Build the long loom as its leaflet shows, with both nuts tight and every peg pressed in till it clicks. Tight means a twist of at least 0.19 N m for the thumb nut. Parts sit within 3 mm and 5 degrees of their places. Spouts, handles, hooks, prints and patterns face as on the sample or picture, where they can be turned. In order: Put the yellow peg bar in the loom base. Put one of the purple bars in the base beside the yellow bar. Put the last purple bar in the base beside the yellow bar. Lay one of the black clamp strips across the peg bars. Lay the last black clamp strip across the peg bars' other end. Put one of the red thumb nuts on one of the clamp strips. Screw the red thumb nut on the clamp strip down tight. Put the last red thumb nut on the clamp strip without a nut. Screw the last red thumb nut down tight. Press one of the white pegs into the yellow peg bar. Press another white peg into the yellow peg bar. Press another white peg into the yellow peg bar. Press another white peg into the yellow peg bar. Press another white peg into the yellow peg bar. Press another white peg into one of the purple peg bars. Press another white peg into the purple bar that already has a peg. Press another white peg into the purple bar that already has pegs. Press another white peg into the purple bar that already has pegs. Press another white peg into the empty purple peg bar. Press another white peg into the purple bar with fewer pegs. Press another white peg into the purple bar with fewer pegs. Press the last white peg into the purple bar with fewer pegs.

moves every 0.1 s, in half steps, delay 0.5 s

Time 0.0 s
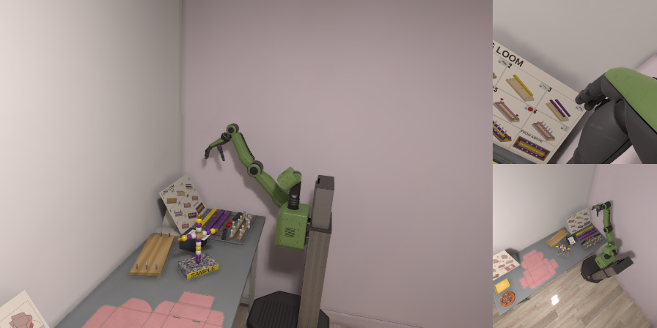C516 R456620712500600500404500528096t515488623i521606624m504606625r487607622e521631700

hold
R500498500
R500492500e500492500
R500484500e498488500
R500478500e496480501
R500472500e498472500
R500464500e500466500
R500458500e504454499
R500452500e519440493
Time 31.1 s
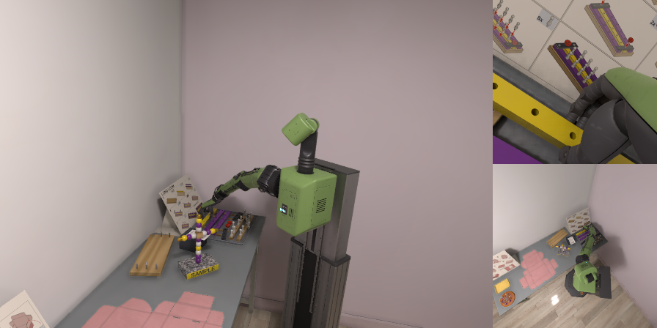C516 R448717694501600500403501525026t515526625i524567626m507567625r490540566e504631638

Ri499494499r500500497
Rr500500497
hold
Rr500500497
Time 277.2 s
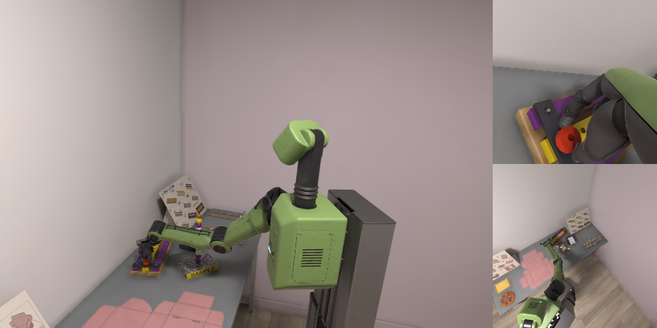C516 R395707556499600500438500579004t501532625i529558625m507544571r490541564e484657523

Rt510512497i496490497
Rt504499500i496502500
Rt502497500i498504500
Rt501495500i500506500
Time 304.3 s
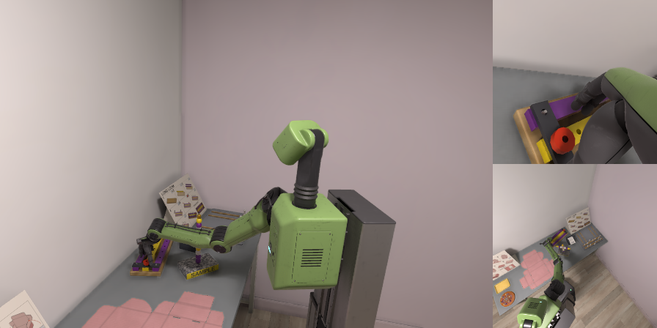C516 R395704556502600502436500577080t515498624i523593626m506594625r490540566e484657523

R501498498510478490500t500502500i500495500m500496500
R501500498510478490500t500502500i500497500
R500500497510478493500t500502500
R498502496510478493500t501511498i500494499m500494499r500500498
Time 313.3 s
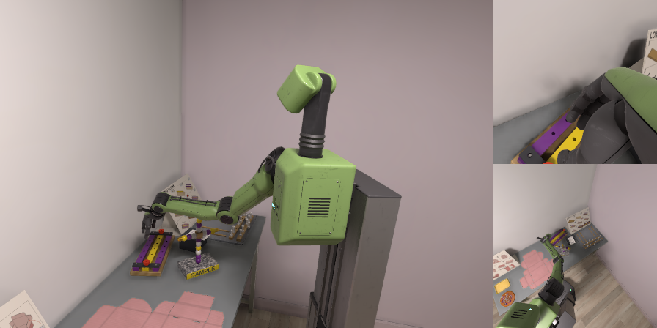C516 R395671556479597492462500593034t515522624i523571625m506571625r490540566e489625525

hold
hold
hold
hold
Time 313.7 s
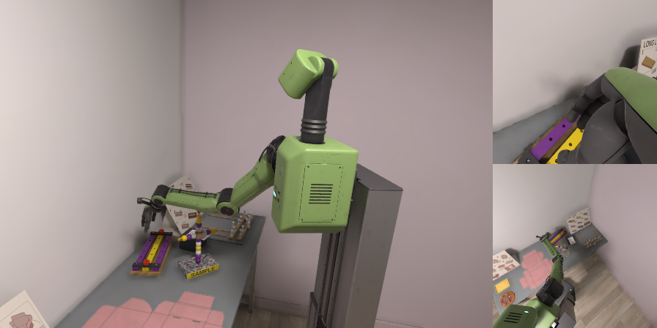C516 R395664556478597491462500592034t515522624i523571625m506571625r490540566e489616525

B500500495
B500500483
B500500466
R503500502 B500500451
R505500503 B500500441
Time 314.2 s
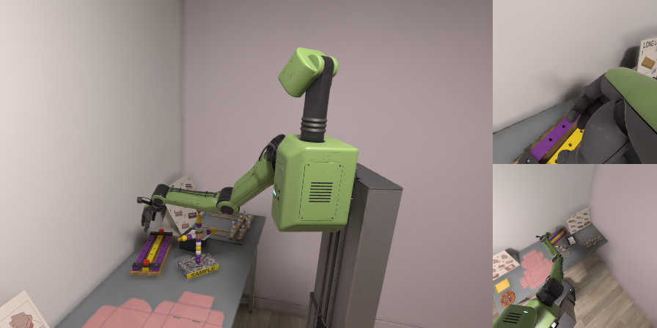C516 R395663556479597491462500592034t515522624i523571625m506571625r490540566e489615524

R503500502 B500500434
B500500431
B500500432
B500500437
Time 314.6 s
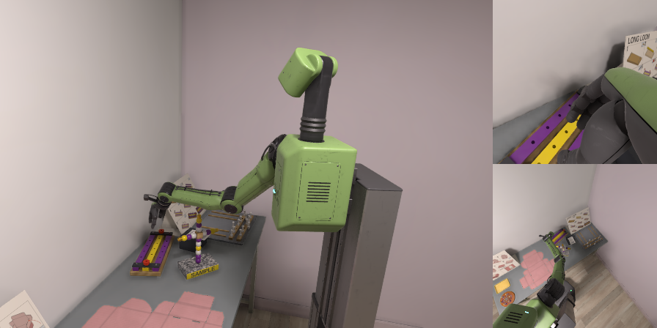C516 R403663567478597493468500595034t515522624i523571625m506571625r490540566e493615528

B500500445
B500500457
B500500472
R497498497 B500500487
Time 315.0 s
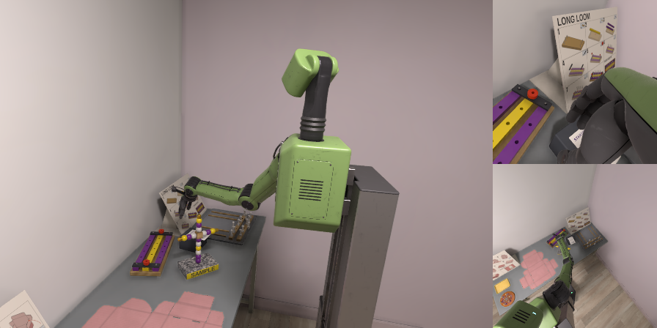C516 R431663595477597498488500599034t515522624i523571625m506571625r490540566e511615539

R495498497
hold
hold
hold
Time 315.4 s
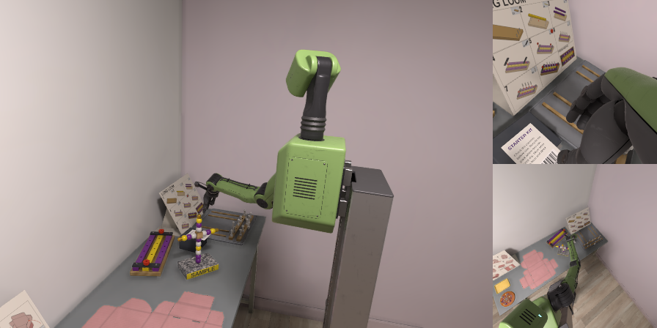C516 R456664613477597501504500600034t515522624i523571625m506571625r490540566e527615545

hold
Ri500501500
Rt500494501i499508501m500493496
Rt500483502i497520502m499481482
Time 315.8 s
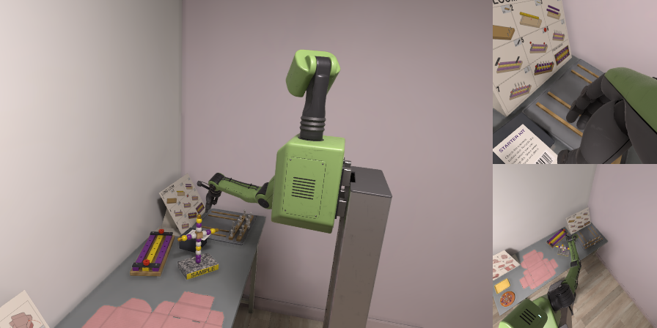C516 R458663614477597501505500600034t515522624i523571625m506571625r490540566e529615545

Rt500472500i495526500m499473462
Rt500472498i494526497m500482461
Ri494516496m501492469
Rm501498488
Rm501499494
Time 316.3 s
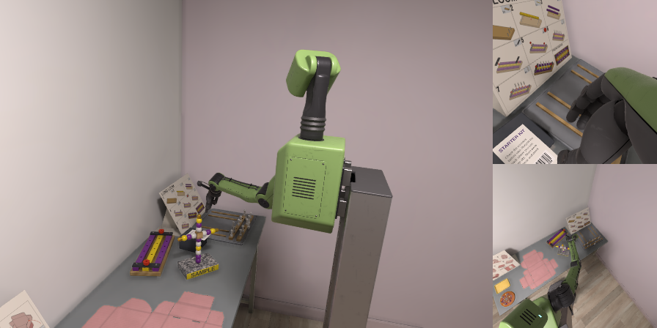C516 R458663614477597501505500600036t515521624i523573626m506570625r490540566e529615545

Rm500500497
R502500502t500511501i500494502
R510500512501502496500t500517501i500488502
R521498529500504492500
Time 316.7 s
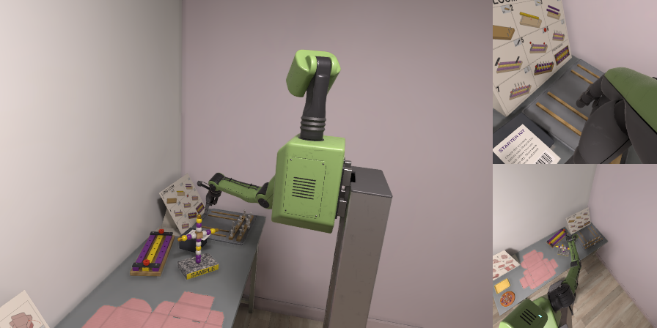C516 R458663614477597501505500600069t515490624i517604624m506544582r490540566e529615545

R534498545500506488500t500513500i500488500
R548496558499506485500t500514500i500490499
R556492566499508484500t500515500i500489500
R562490567499508485500t500514500i500488500
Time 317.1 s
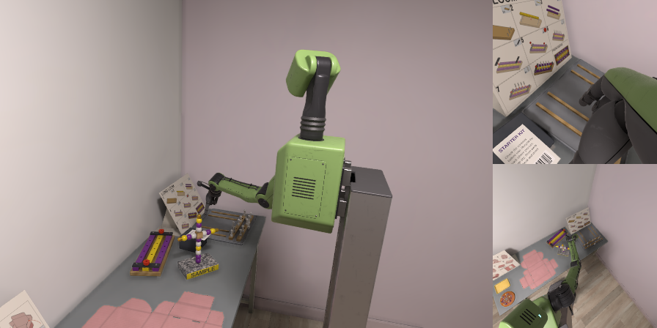C516 R458663614477597501505500600069t515490623i515605624m506544575r490540566e529615545

R566488566499508485500t500510500i500487500
R570486561498508487500t500508500i500488500
R565486554500508490500t500507500i500488500
R559488544500506492500t501500500i500497500
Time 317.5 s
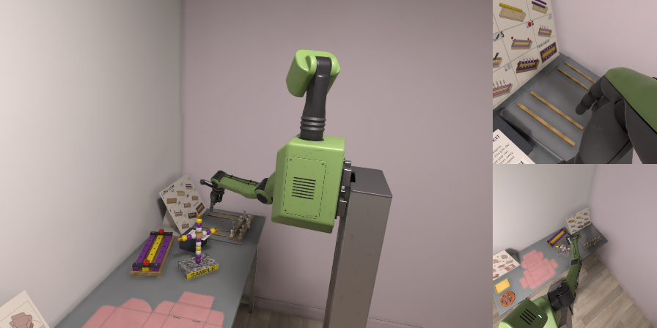C516 R465663623485599501509500600041t515510624i515589625m506544575r490540566e528610549

R543490531499504494500t501509498i501489498m500500498r500500499
R525492517t500502500i500496500m500500499r500500501
R511496506t500508498i501490498m500500499r500500499
Rt499497501i499502501m500500501r500500501
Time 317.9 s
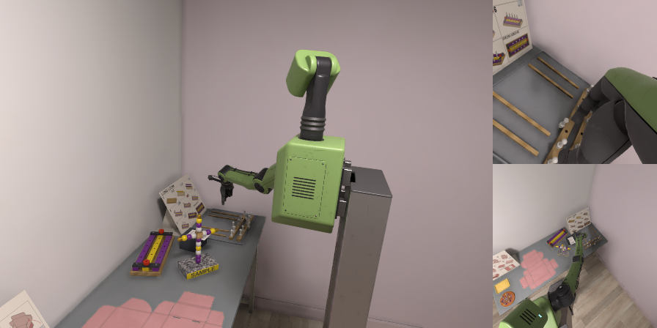C516 R480661638496600500515500599019t515524624i515574625m506544575r490540566e526601556

Rt500504499i500496499r499500500
Rt500497501i499503501r500500501
hold
hold
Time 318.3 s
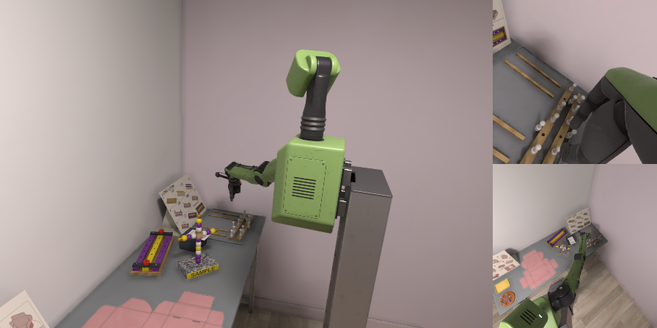C516 R489659645500600500518500598008t515531623i516564625m506543573r490540565e526595560

hold
R500508498e500510500
R500520498e500522500
R500532500e500532500
R500540502e498538500
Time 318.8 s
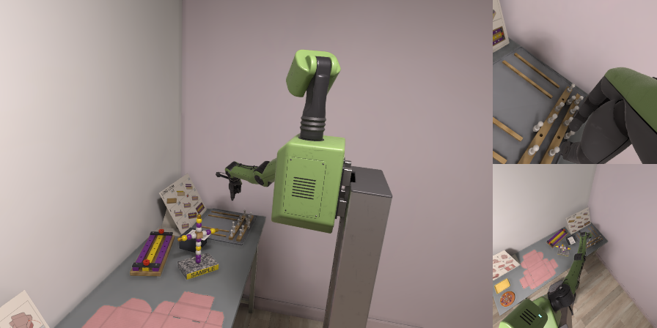C516 R490659645500600500518500598006t515532624i515563625m506543574r490540566e526595560

R498548500e498542500
R498550500e498544500
R500548500e498542500
R500542500e500542500
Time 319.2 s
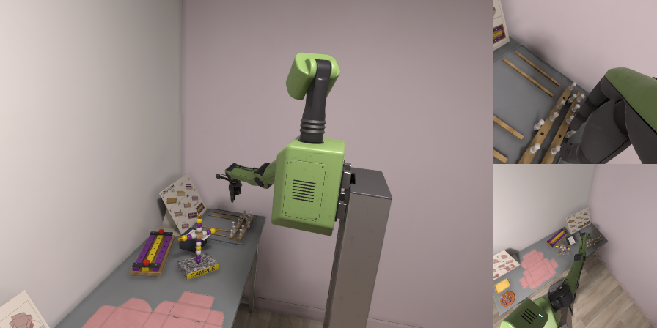C516 R490662645500600500518500598009t515530624i515564625m506543574r490540566e526598560

R500544500e500544500
R500544500e500544500
R500542500e500544500
R498544500e500544500
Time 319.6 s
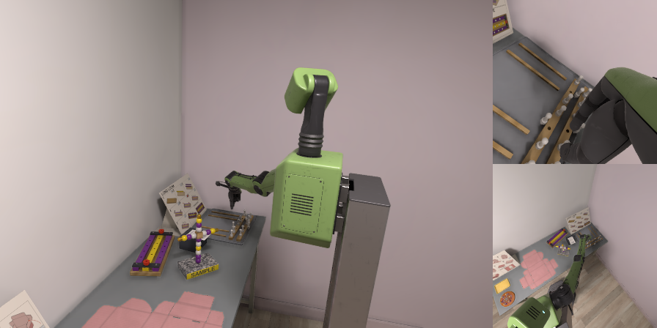C516 R490673645500600500518500598009t515530624i515564625m506543574r490540566e526607560

R500544500e500544500
R500544500e500544500
R500542500e500544500
R498542500e500542500
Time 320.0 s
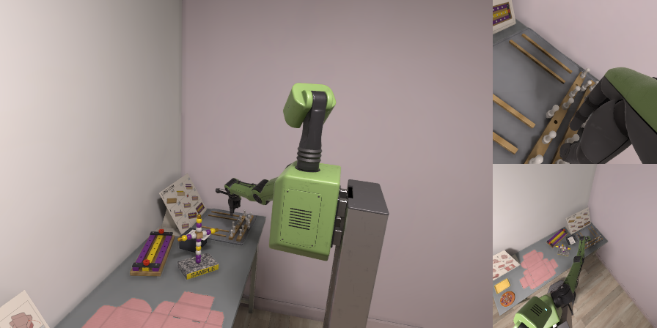C516 R490683645500600500518500598009t515530624i515564625m506543574r490540566e526617560

R500542500e500542500
R500542500e500542500
R500536500e502544500
R500524500e502536500
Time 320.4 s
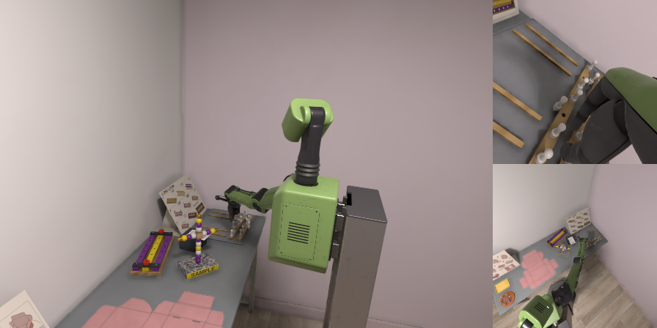C516 R490693645500600500518500598009t515530624i515564625m506543574r490540566e526627560

R500512500e502520500
hold
hold
hold
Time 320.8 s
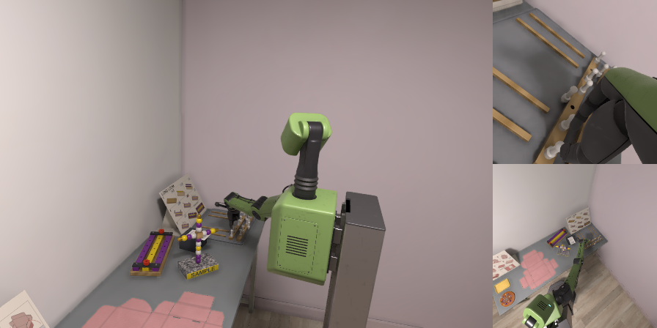C516 R490702645500600500518500598009t515530624i515564625m506543574r490540566e526636560

R500502498
hold
R500506498
R503516496
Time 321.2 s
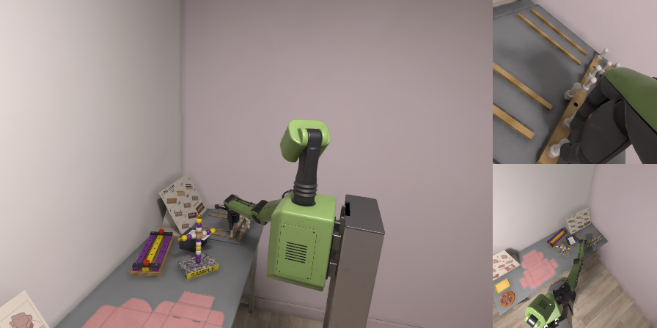C516 R490704645500600500518500598009t515530624i515564625m506543574r490540566e526641560

R505526497500496500500
R505536497500492500500
R500536498500488500500t500504500i501495500
R500528500500488500500
R500516500t500504500
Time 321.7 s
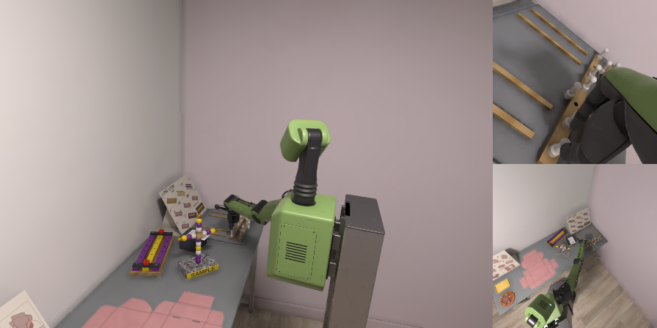C516 R490705645500600500518500598009t515530624i515564625m506543574r490540566e526641560

Rt500504500i500495500
Ri500495500
R500502500500500500500t500503500i500495500
Rt500501499i500498499
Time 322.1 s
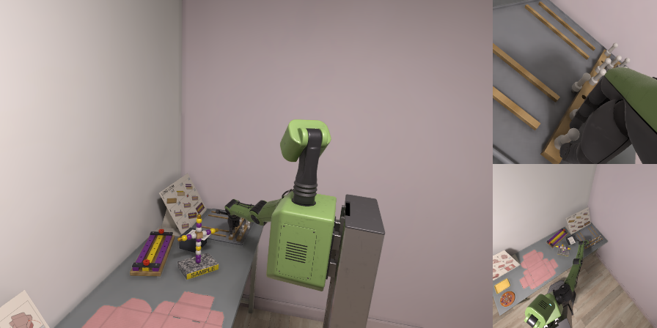C516 R491712644500600500512500599008t515530624i515563625m506543574r490540566e524641559

Rt500505498i501494498m500500499r500500499
Rt501510497i502491496m500500497r500500497
Rt501511497i502489496
Rm500500497r500500497
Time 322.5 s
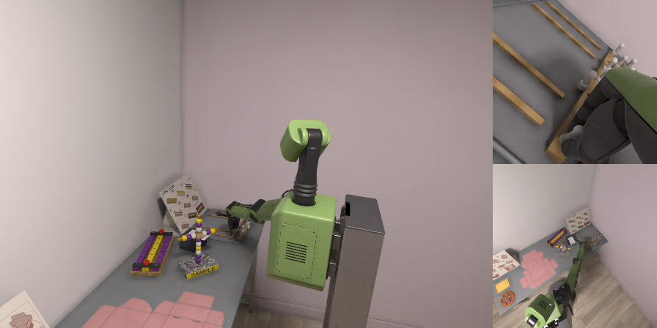C516 R491714644500600500510500600001t515535624i516557626m506543574r490540566e523640559

R498496498m500500497r500500497
R498486500m500500497r500500497e502490498
R500472500m500500497r500500497e500472500
R500458498e502462500
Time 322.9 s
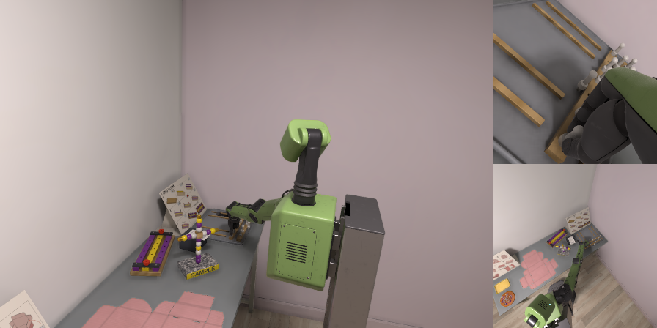C516 R491714645500600500509500600000t515536624i516556625m506544573r490541565e523640559

R500448498m500500497r500501497e504460501
R500444498e504458501
R502450498e502458500
R502456498m500500497r500501498e500456500
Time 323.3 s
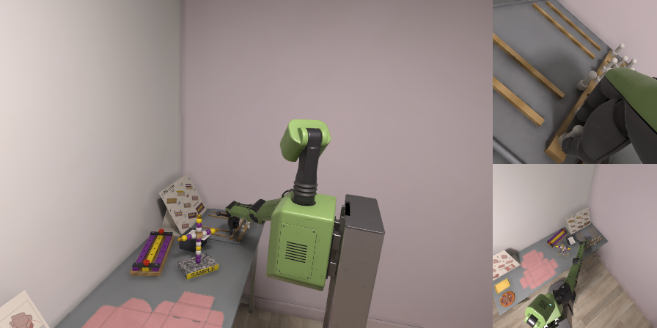C516 R490713644500600500510500600000t515536624i516556625m506544569r490541561e523639559

R502458498e498456500
R500452498e500456500
R500454498m500501499r499501499e500456500
R500456498e500456500
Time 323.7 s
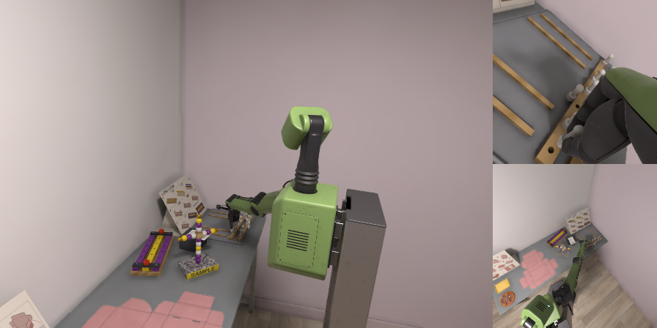C516 R490702644501600500510500600000t515536624i516556625m506544566r490541558e524630559

R500458498e498456500
R500464498e496454499
R500478498e496468499
hold
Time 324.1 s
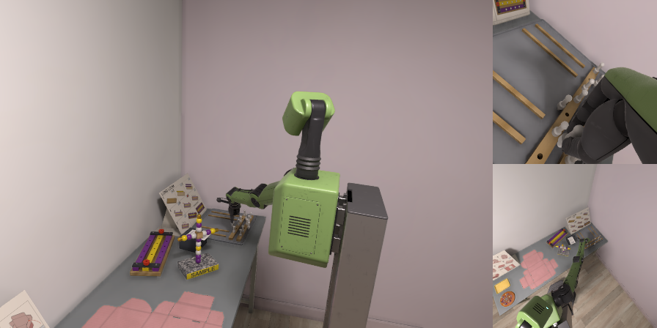C516 R490692645501600500510500600000t515536624i516556625m506544563r490542556e524620559

hold
hold
hold
hold
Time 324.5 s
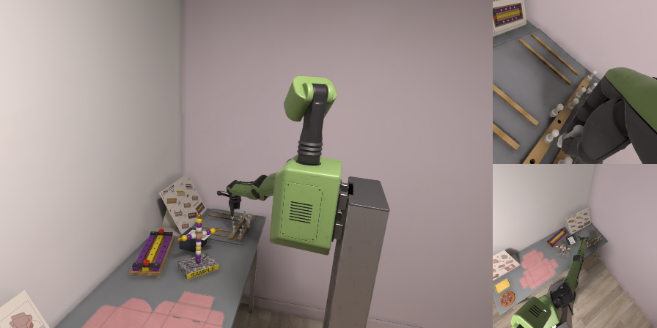C516 R491683645500600500510500600000t515536624i516556625m506545563r489543555e523610559

B500500501
B500500509
B500500522
R496500499 B500500537
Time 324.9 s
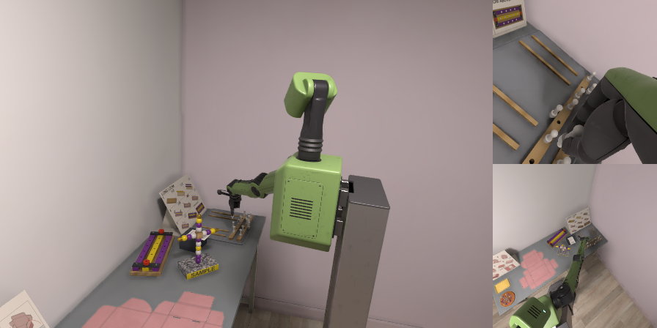C516 R491683644500600500510500600000t515536624i516556625m506545563r489543555e523609559

R495498497 B500500549
R495498497 B500500559
B500500566
R499500497 B500500571
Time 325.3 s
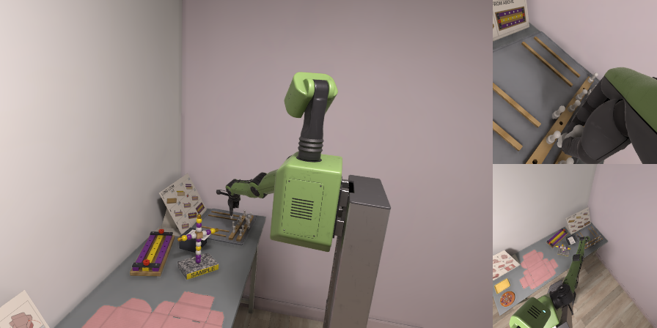C516 R487682643500600500508500600000t515536624i516556625m506545563r489543555e522608559

B500500573
R498498499500498500500 B500500572
R500498500 B500500570
B500500564
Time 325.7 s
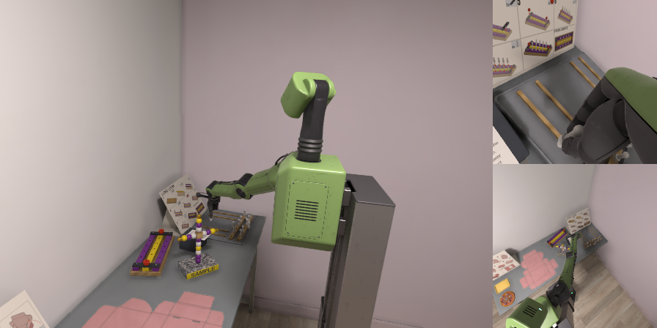C516 R456682630500600500492500600000t515536624i516556625m506545563r489543555e506609553

B500500556
B500500545
B500500533
R503500503 B500500519
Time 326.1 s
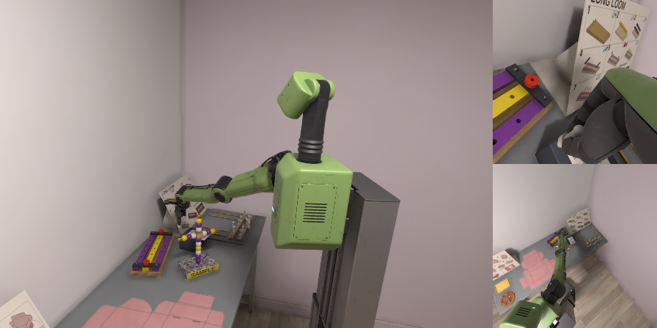C516 R417682603500600500469500595000t515536624i516556625m506545563r489543555e483609539

hold
R503498506
R503498503t502510497
R501500499500502500500
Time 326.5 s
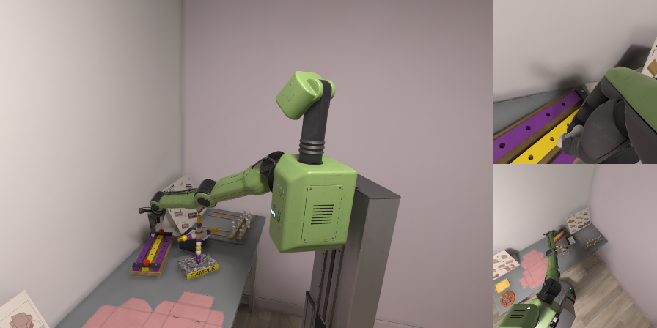C516 R394682579500600500455500589000t515536624i516556625m506545563r489543555e468609525

hold
R499500499500500500500
hold
hold
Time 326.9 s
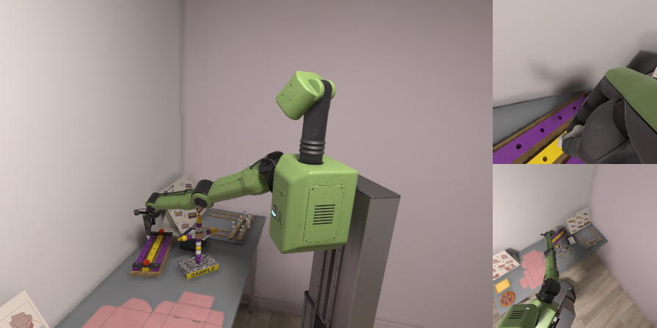C516 R391682576500600500453500588000t515536624i516556625m506545563r489543555e465608522

R501494496499504499500
R503488489499508499500
R503480480499512496500
R504472473499516496500
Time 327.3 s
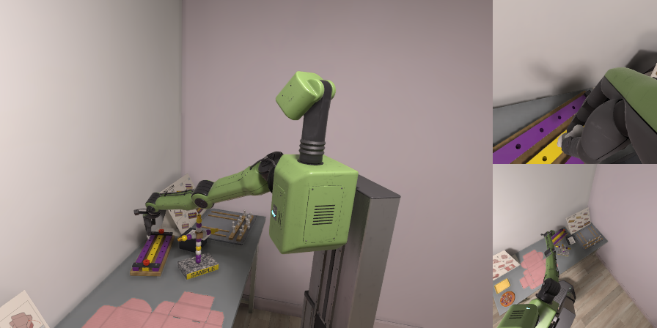C516 R391682576500600500453500588000t516536624i516556625m506545563r489543555e465609523

R505466469500516500500
R507466467503514503500
R507472473503510503500
R505482483500508503500
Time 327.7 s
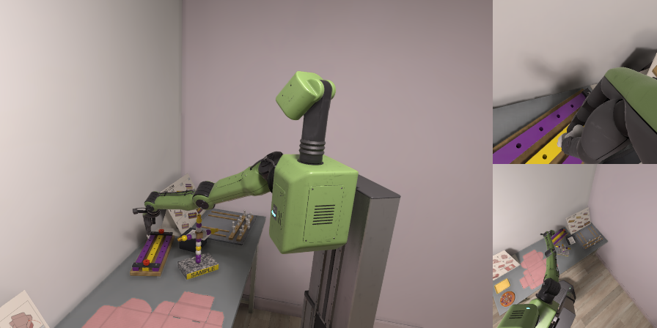C516 R392681575501600499457501590000t516536624i516556625m506545563r489543555e466610523

R500490492
hold
hold
hold
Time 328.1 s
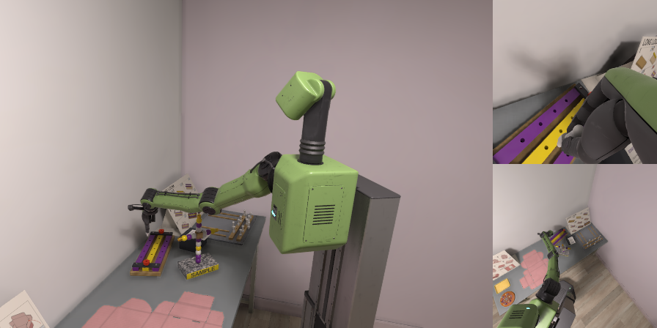C516 R393673568501600500467500595000t516536624i516556625m506545563r489543555e472616524

R501500499
R501508499e501508501
R500522500e500522500
R500534500e500536500
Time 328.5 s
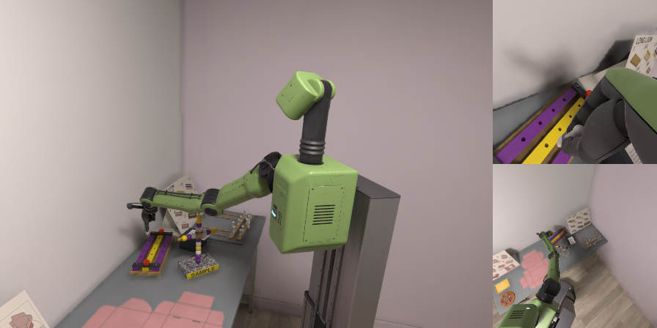C516 R393672567500600500470500595000t516536624i516556625m506545563r489543555e473617525

R500544500e500542500
R500552500e500542497
R500550500e499542499
R499542499e500542500
R499540499e500542500
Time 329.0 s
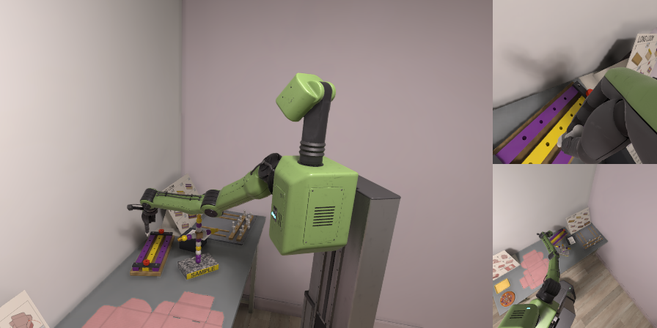C516 R393674567500600500470500595000t516536624i516556625m506545563r489543555e473619525

R500542500e500542500
R500542500e500542500
R500540500e500542500
R500540500e500542500
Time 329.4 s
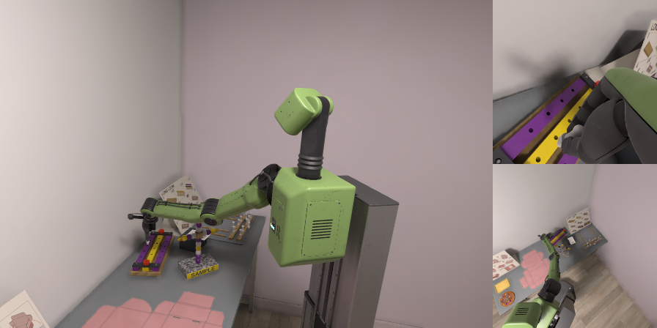C516 R393685567500600499470501595000t516536624i516556625m506545563r489543555e473629524

R500538500e500542500
R499532499e501540501
R500518500e500528503
hold
